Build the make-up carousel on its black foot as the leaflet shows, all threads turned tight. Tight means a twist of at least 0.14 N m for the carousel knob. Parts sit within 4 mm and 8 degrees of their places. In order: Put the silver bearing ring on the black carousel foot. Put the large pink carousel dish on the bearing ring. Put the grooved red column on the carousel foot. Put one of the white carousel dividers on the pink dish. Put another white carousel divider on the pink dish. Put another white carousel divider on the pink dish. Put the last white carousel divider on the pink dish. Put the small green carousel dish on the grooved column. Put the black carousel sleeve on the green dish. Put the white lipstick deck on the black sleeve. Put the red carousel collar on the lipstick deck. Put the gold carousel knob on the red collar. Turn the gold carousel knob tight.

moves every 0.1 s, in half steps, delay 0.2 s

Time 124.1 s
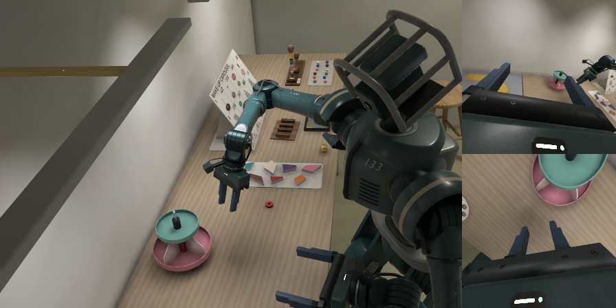C536 R471752527476594477431500572042e505704612 L503695413410506543543500590110e588758397

R585532439500480500500
R571534424499480499500e449530438
R562532413497480500500e442530415
R560530406497480500500
R557524406499482501500
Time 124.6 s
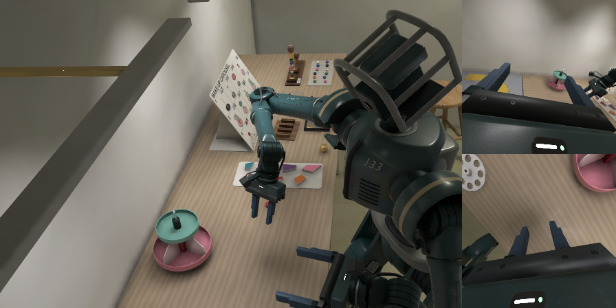C536 R495761510480594472418500557042e496711599 L503695413410506543543500590110e588758396

R544524403499480501500
R527524395497480500500
R510524390499480499500e476520392
R498522388497480500500e483512396
R490520391497482500500e491508406
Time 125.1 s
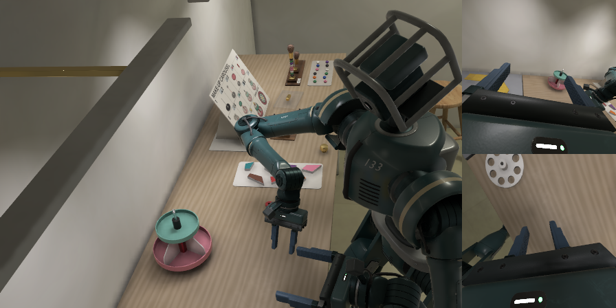C536 R504767486485593468410500544042e485720570 L503695413410506543543500590110e588758397

R486520393497482500500
R482518392497480500500
R479518398497482500500
R481514416497486500500
R485510438497490500500
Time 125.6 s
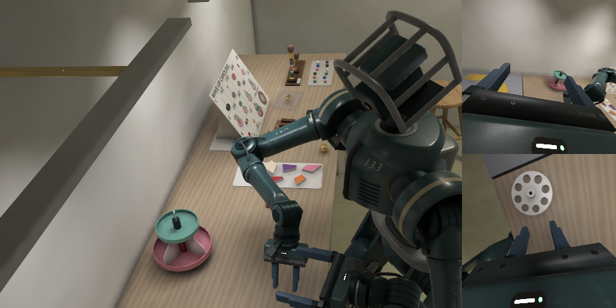C536 R501773455491593465403500526042e485722546 L503695413410506543543500590110e588758396

R491504468499494501500
hold
R497500500
hold
hold
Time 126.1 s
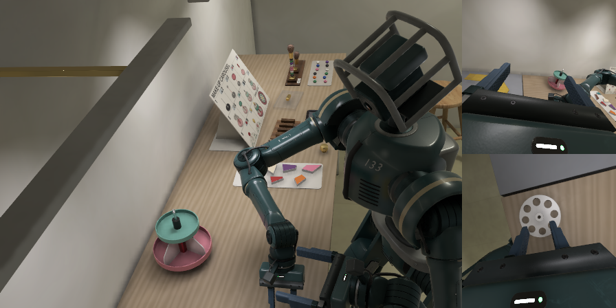C536 R499774446492593464402500521042e486722539 L503695413410506543543500590110e588758396

hold
R498526490
R496552480
R496566475499500499500
R496562475
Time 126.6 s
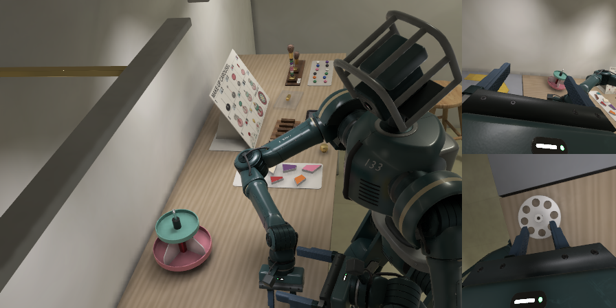C536 R498779445492593464402500521042e487725538 L503695413410506543543500590110e588758396

R497552479
R496536486
R498520493
hold
R500500500
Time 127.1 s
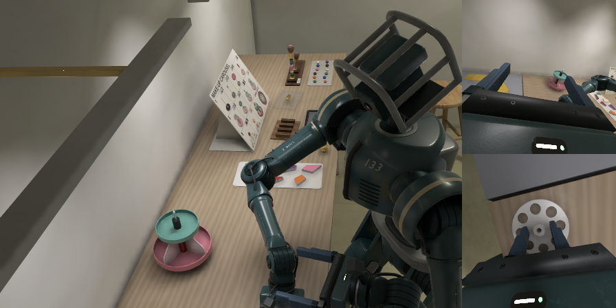C536 R497791440493593463402501521042e491730534 L503695413410506543543500590110e588758396

R500500500500500500460
R500500500500500500460
R500500500500500500462
hold
hold
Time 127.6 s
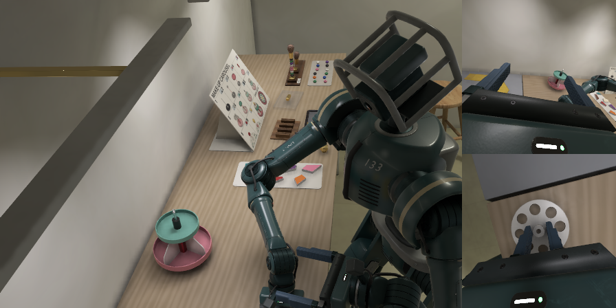C536 R497791440493593463402501521023e491730534 L503695413410506543543500590110e588758396

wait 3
R499476501
R493450507500504500500
R480430522500514500500
R465426539500522500500
R452426551500526500500
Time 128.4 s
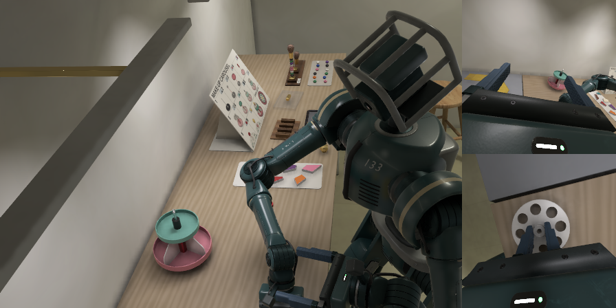C536 R496782442491593463403501525023e489726536 L503695413410506543543500590110e588758396

R446430559501528501500
R445434564503528500500
R441436565501528499500
R440440567500528500500
R438442568500528500500
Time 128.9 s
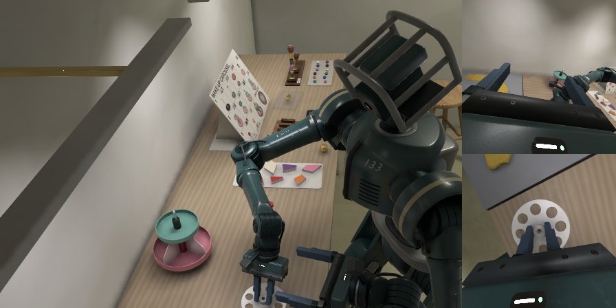C536 R484766456483593467411500546023e483718550 L503695413410506543543500590110e588758396

R441442568500528500500
R438442568501528501500e496462555
R440446570503528500500
R439448571501528499500
R437452573500528500500
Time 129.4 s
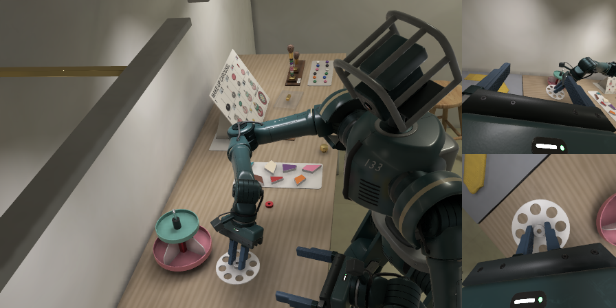C536 R468750474474593472426500567023e482709565 L503695413410506543543500590110e588758396

R436452574500530500500
R435454576500530500500
R435458576501528501500
R435464576501528501500
R433470577501528501500
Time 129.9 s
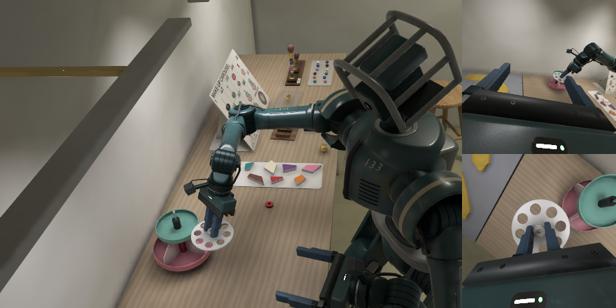C536 R451737494469593479446501584023e484703578 L503695413410506543543500590110e588758396

R433488577500528500500
R437506575500528500500
R455526556500524500500
R472534534501518501500
R487526515501510501500
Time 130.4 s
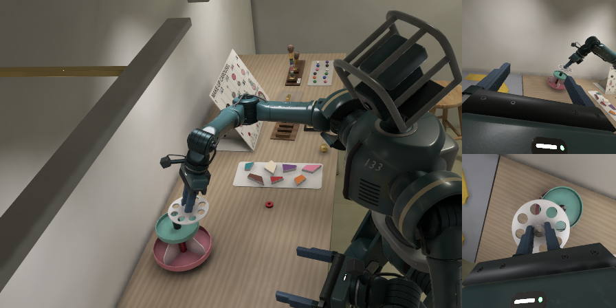C536 R435734514465593488469501595023e487702586 L503695413410506543543500590110e588758396

hold
hold
hold
R481502512
R462506525
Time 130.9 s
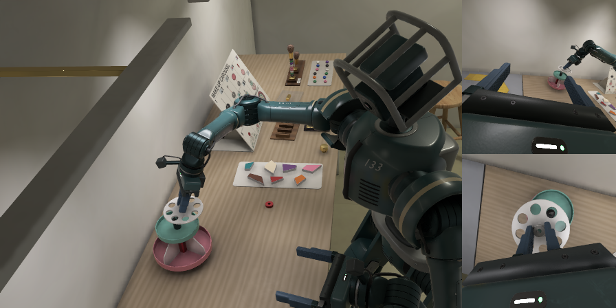C536 R432738517463593491475500597023e487703586 L503695413410506543543500590110e588758396

R458508529
R463508526
R478512515
R492516506
R500522500
